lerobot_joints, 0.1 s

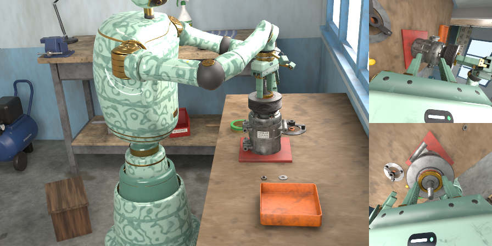R joints 94 20 -74 86 134 -133 -40, 521 -81 236, -1 -1 -100, -43 -90 1, 56. L joints 64 45 -61 97 123 -56 46, 541 86 181, 17 -85 -49, -7 -51 86, 44. Torso joints 294. Base. Camera 680 -1615 797, -27 88 -40, 96 26 -7
{"right_j1.pos": 94.4, "right_j2.pos": 19.6, "right_j3.pos": -73.8, "right_j4.pos": 86.0, "right_j5.pos": 133.8, "right_j6.pos": -132.8, "right_j7.pos": -40.4, "right_grip.pos": 51, "left_j1.pos": 64.2, "left_j2.pos": 45.2, "left_j3.pos": -60.8, "left_j4.pos": 96.7, "left_j5.pos": 123.0, "left_j6.pos": -56.0, "left_j7.pos": 45.6, "left_grip.pos": 40, "t1.pos": 293.5, "forward.pos": 0.0, "left.pos": 0.0, "turn_left.pos": 0.0}

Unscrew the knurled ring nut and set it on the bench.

{"right_j1.pos": 90.6, "right_j2.pos": 18.2, "right_j3.pos": -67.9, "right_j4.pos": 86.0, "right_j5.pos": 134.2, "right_j6.pos": -140.2, "right_j7.pos": -65.8, "right_grip.pos": 41, "left_j1.pos": 54.5, "left_j2.pos": 46.3, "left_j3.pos": -54.5, "left_j4.pos": 100.9, "left_j5.pos": 128.8, "left_j6.pos": -48.6, "left_j7.pos": 37.3, "left_grip.pos": 40, "t1.pos": 293.7, "forward.pos": 0.1, "left.pos": 0.0, "turn_left.pos": 0.0}
